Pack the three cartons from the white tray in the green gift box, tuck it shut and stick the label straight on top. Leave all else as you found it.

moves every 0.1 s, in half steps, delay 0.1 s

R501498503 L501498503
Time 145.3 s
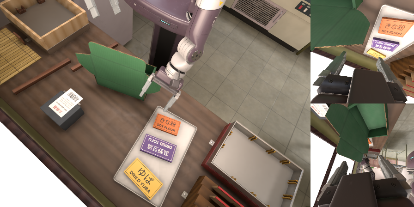C564 R471619389541563435560535572094e477528458 L518653322461581457587518454094e552544377

B505499499
B518498498
R498500499 B533496496
B544495494
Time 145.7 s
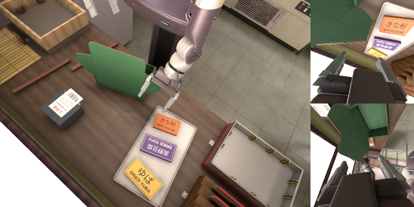C564 R469618388540563434560536571094e475528456 L515652320460581457587518453094e550544375

B545495494
B538496495
L505496506 B524497497
hold
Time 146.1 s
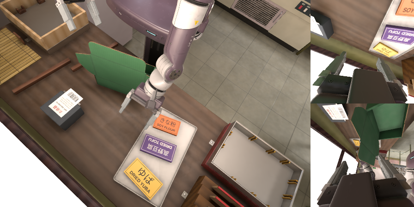C564 R455620373540564434562534571094e464528443 L501654304460582459586518452094e537544361

hold
hold
hold
hold
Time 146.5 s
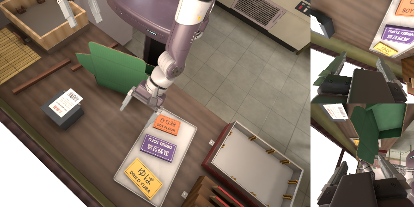C564 R456618375539563433561536570094e463528442 L501652306459581458586518452094e536544360

hold
hold
hold
hold
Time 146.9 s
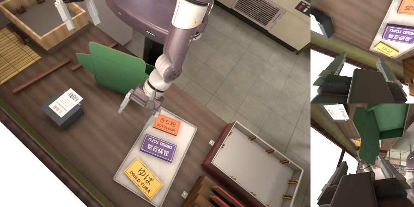C564 R455619373540564434562535571094e462528441 L500653304460582458586518452094e535544359

hold
R484508499508502510500 L498500489500490507500
R464520500513504523496 L494500477500476514500
R437530500521508544500 L494498459499460526500
